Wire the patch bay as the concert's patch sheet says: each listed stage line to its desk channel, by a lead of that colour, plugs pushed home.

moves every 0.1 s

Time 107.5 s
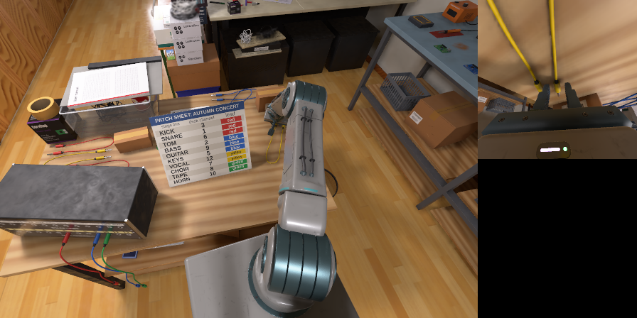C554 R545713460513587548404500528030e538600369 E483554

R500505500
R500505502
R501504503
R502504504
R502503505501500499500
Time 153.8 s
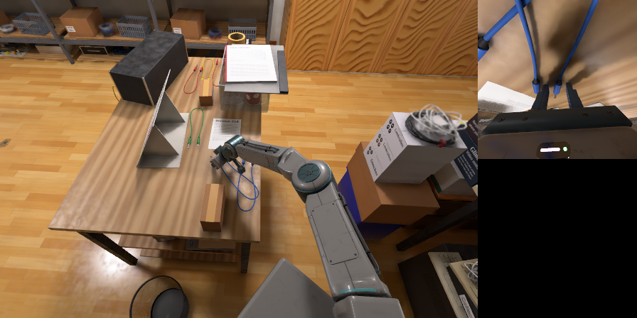C553 R472716407461587531437500422033e544627327 E542553

hold
hold
hold
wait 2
R500502499
R500503499500500500467
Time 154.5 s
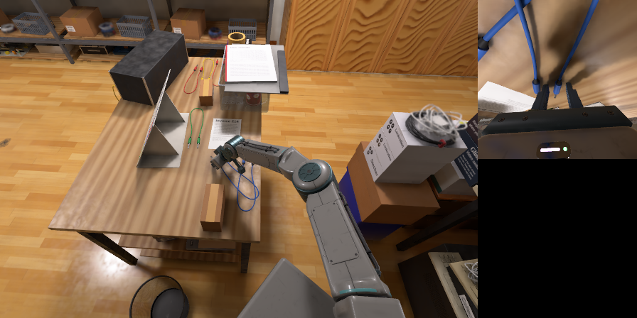C553 R472716406461586532437500422033e545626327 E542553

hold
hold
hold
R500501501
R500493501
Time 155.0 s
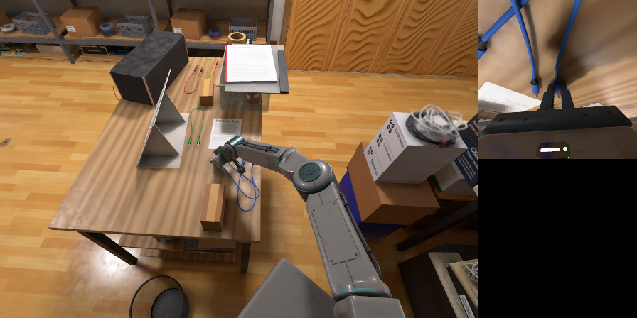C553 R472716406461586532437500422013e545626327 E542553

R500482501
R500465500
R501454499
R501449499
R500449499e510469501
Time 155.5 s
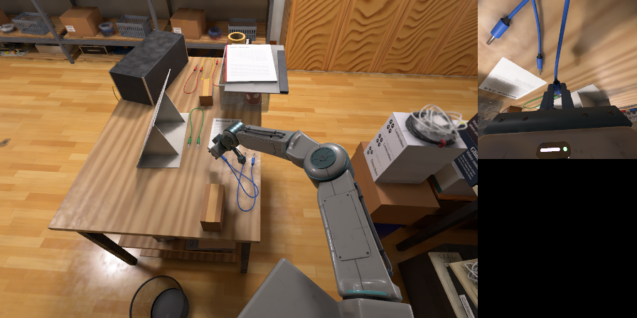C553 R472695406461586532437501422013e549612328 E542553

R499449499e510472499
R500449499
R500449499
R500449499
R500449500
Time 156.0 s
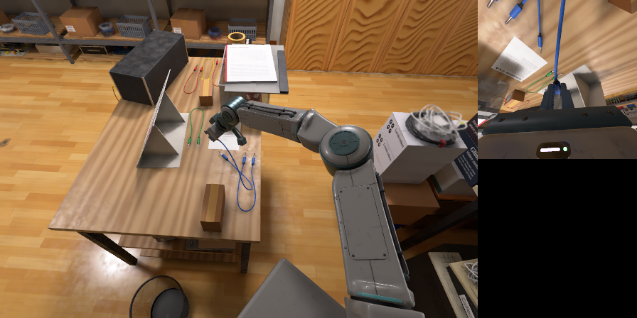C553 R472669406461586532437500422013e553596326 E542553

R500452500e504478495
R500470500
R500490500
hold
hold
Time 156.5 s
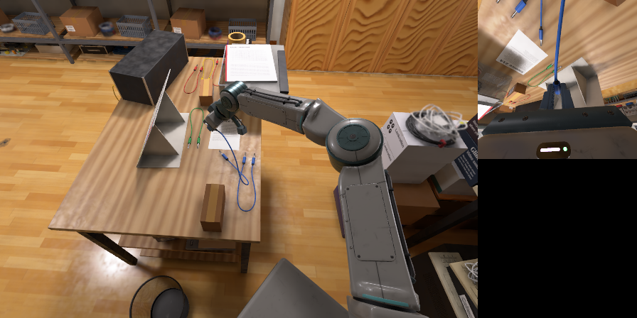C553 R472658406461586532437500422013e554590325 E542553

hold
R500496500
R501492499500501501500
R502485498501502501500
R503479498502503502500
R503473498502504502500
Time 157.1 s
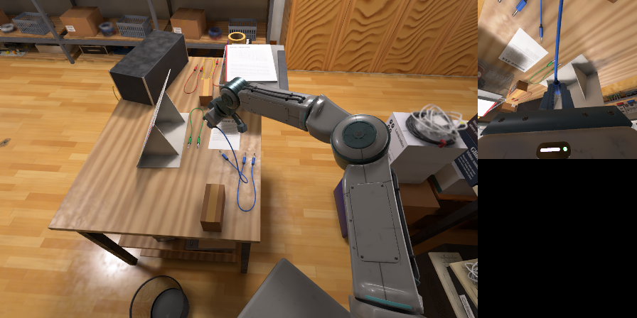C553 R473653405461585534435500424013e556586324 E542553

R503469497502505503500
R503466497502506503500
R504464497502506503500e507477490
R504459497503507503500e508475488
R505453496504507503500
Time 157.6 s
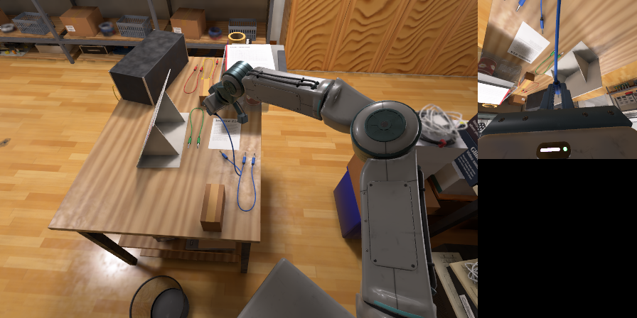C553 R474637404460582541428500430013e560573319 E542553

R506444495505509504500
R507439494505510504500
R507437494505510504500e503464477
R507438495505510504500e502468477
R506443496505509504500e499471478
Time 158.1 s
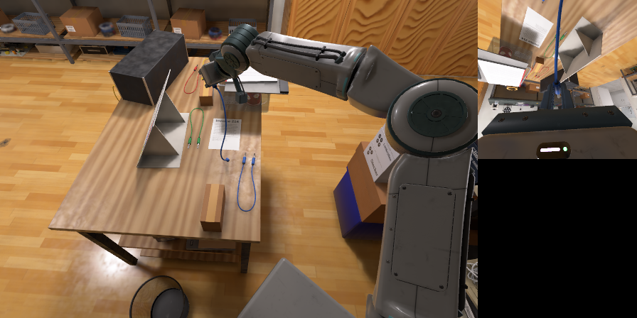C553 R478603402464574556416500445013e561554307 E542553

R506448496505509503500e497475479
R505456497505508502500
R505462497504506502500
R504466497503505502500
R504467497503505502500
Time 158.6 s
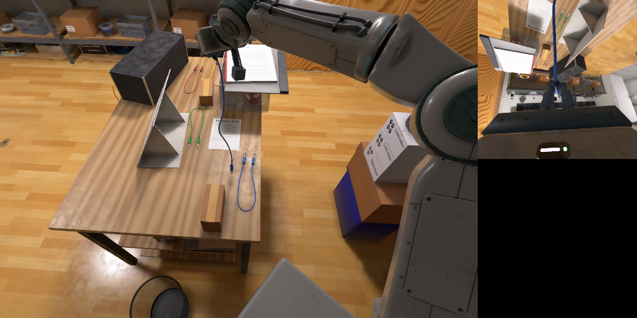C553 R481580400468568566410500457013e560543298 E542553

R503471497503505501500
R503475498503504501500
R502483499502503501500
R502489499501502501500
R501495500501501500500
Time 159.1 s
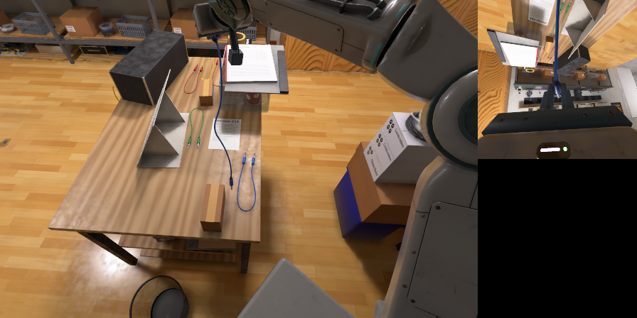C553 R482570399472565571407500463013e558539293 E542553

hold
hold
hold
hold
hold
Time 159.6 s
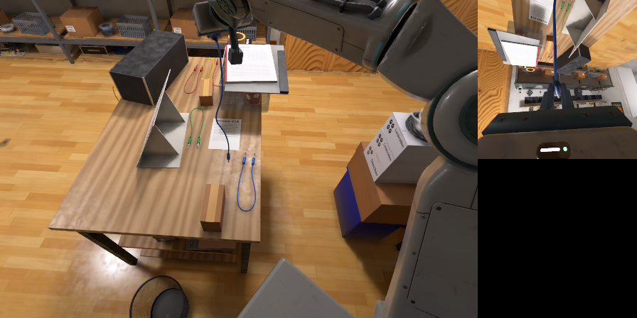C553 R482569399472564571407500463013e558538293 E542553

hold
hold
hold
hold
hold
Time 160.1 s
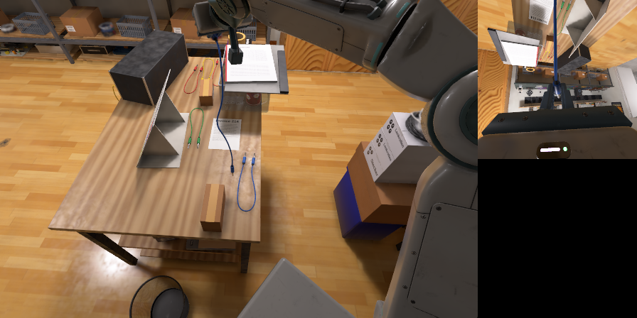C553 R482569399472564571407500463013e558538293 E542553

hold
hold
hold
hold
hold
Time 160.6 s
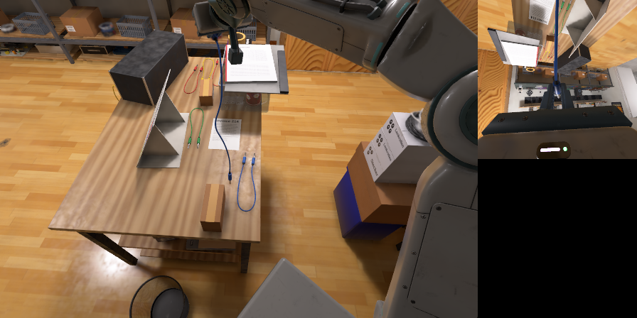C553 R482569399472564571407500463013e558538293 E542553

hold
hold
hold
hold
hold
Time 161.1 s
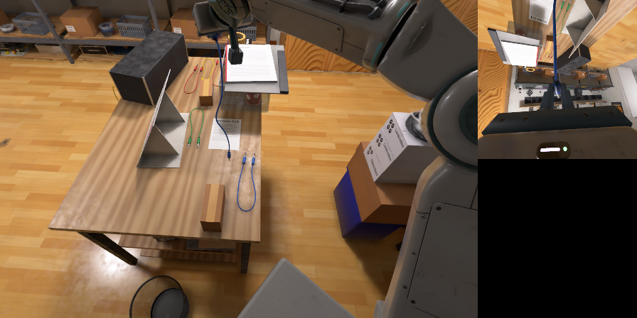C553 R482569399472564571407500463013e558538293 E542553

hold
R501496499e502502502
R502491498500501500500
R504484498499502500500
R505477497499502500500
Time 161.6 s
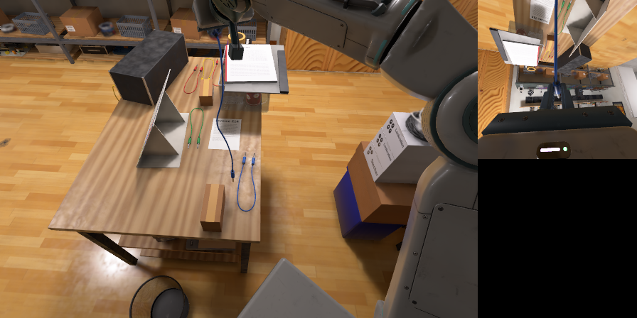C553 R483565399473564572407500465013e558538293 E542553

R506472496499503500500
R508469495500504500500
R512468492500505500500
R517468490499506500500
R524468487498509499500
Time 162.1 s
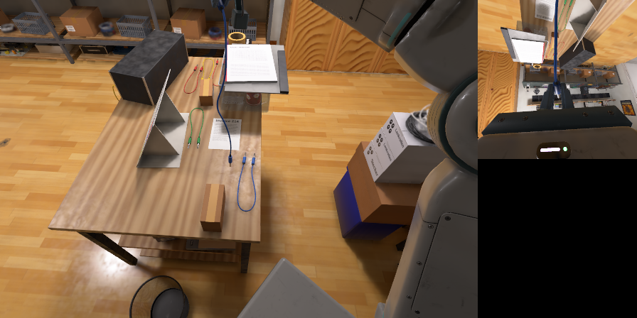C553 R488549396479565573404500472013e555535288 E542553

R529468485498512499500e498490486
R529467485498512500500
R527467486498511500500
R522468488498509500500
R517469489498508499500
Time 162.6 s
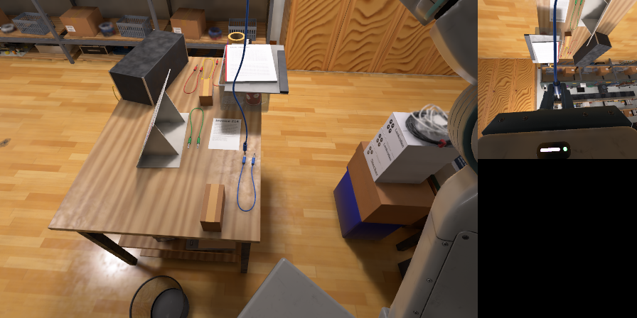C553 R502532388493568573400500491013e553530282 E542553

R519474489498508499500
R522479488499509500500
R525486487499510500500
R524492487498510500500
R518497491498508500500
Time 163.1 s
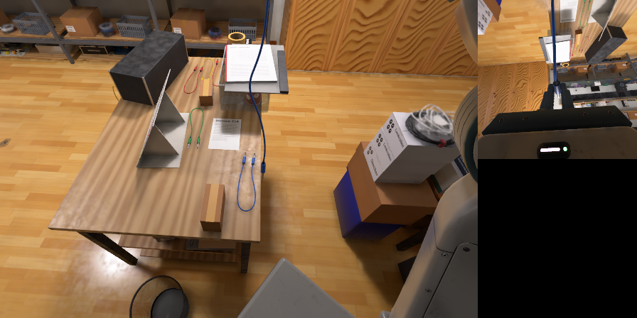C553 R512523383504570572400500505013e551528278 E542553

R512500495499505500500
hold
hold
R500500499
hold
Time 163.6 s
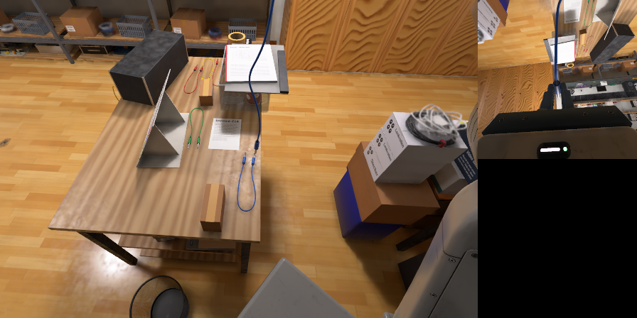C553 R516522381508571570401500512013e552527276 E542553

hold
hold
hold
hold
hold
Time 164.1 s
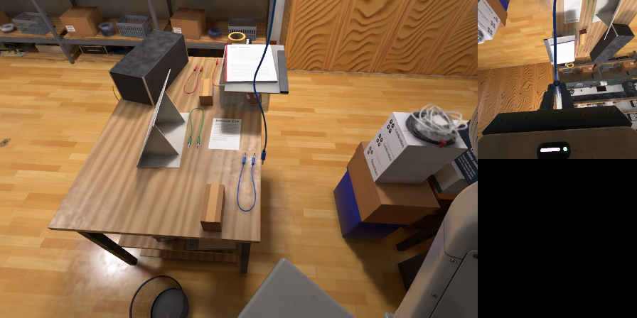C553 R516522380508571570401500511013e552527276 E542553

hold
hold
B496500497
B489500491
B480500484
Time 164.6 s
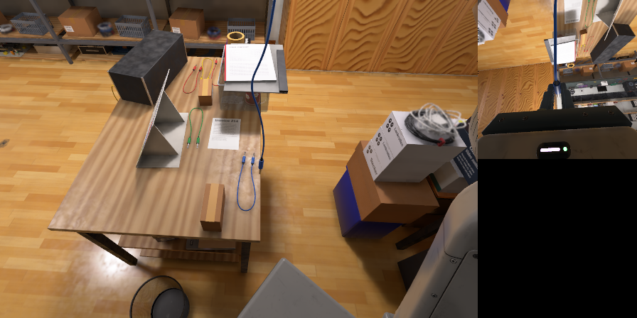C553 R516523380508571570401500511013e551527275 E542553

B473501478
R500499499 B466501473
B460501468
B453501464
B447502458
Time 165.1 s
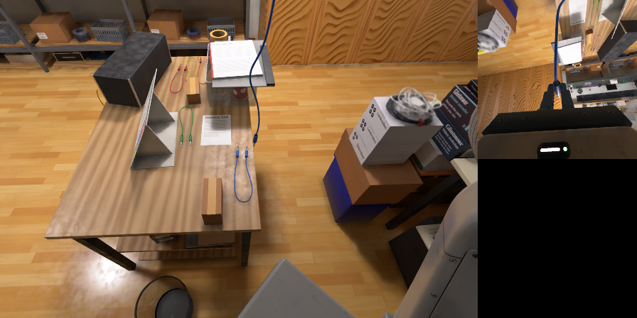C553 R516522381508571570401500511013e552527275 E542553

R500499499 B442502453
B437503449
B434503446
B431504443
R500500499 B428504443
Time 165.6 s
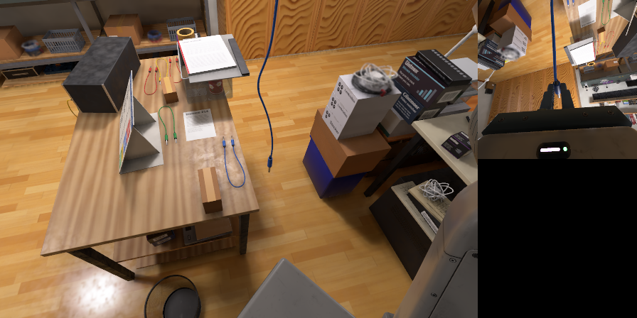C553 R517522381508571570401500511013e550527273 E542553

B426504442
B426504442
B427504441
R501500501 B428504442
B429504443
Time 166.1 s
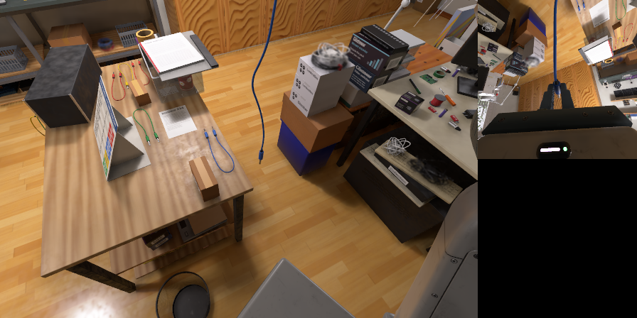C553 R517522380508571570401500511013e550527272 E542553

B431504445
B435504448
B439503453
R500500501 B444503457
B449502461
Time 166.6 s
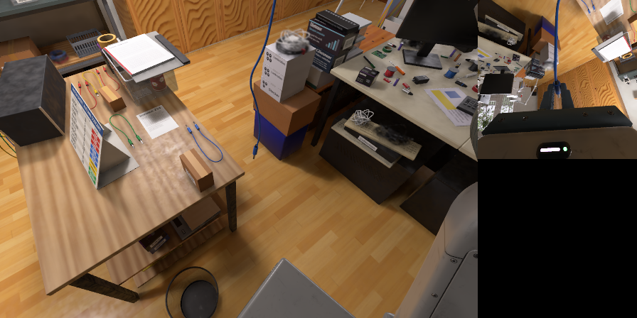C553 R517522381508571570401500511013e552527276 E542553

R500500500 B455502464
B462502470
B469501475
B476501483
R499500501 B484501489
